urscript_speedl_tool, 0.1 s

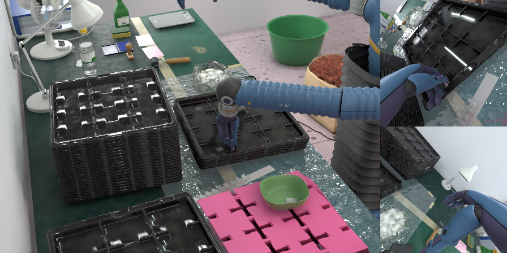R -10 795 2109, 0 100 0, -96 0 -29, 116, tips 15 -27 139, 23 111 142, 6 111 142, -11 112 137. L 83 1055 1447, 9 94 -33, 23 -34 -91, 0, tips 30 -80 133, 20 -77 143, 5 -24 101, -8 -21 90. Camera 1919, -3 55 83, 100 6 0

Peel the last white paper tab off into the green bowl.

speedl(in_tool([0.000, 0.000, 0.000, 0.00, 0.00, 0.00]), a=5) # right
rq_move(0) # right
set_thumb([0.000, 0.000, 0.000]) # right
set_index([0.000, 0.000, 0.000]) # right
set_middle([0.000, 0.000, 0.000]) # right
set_ring([0.000, 0.000, 0.000]) # right
speedl(in_tool([0.000, 0.000, 0.000, 0.00, 0.00, 0.00]), a=5) # left
rq_move(254) # left
set_thumb([0.000, 0.000, 0.000]) # left
set_index([0.000, 0.000, 0.000]) # left
set_middle([0.000, 0.000, 0.000]) # left
set_ring([0.000, 0.000, 0.000]) # left
